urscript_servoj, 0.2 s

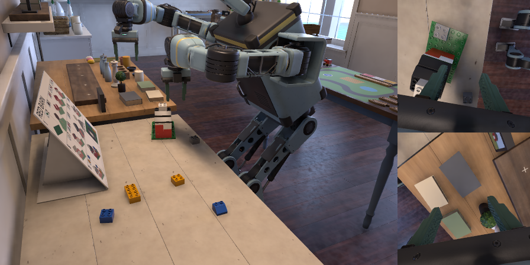R joints 144 47 -99 87 104 -97 -32, 566 -306 243, 1 1 -100, 95 -32 0, 77. L joints 126 15 -90 104 -86 90 -11, 441 -1 136, 0 -1 -100, -98 18 -1, 54. Torso joints 327. Base. Camera 857 1115 561, -38 -81 -44, -91 41 3
servoj([2.5104, 0.8239, -1.7355, 1.5109, 1.8166, -1.6898, -0.5609]) # right
rq_move(75) # right
servoj([2.2040, 0.2557, -1.5688, 1.8143, -1.5069, 1.5652, -0.1950]) # left
rq_move(129) # left
set_torso([0.327])
set_base([0.000, 0.000, 0.0000])

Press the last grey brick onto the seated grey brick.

servoj([2.5110, 0.8230, -1.7354, 1.5100, 1.8165, -1.6904, -0.5609]) # right
servoj([2.1673, 0.3806, -1.5955, 1.9885, -1.5435, 1.5384, -0.0747]) # left
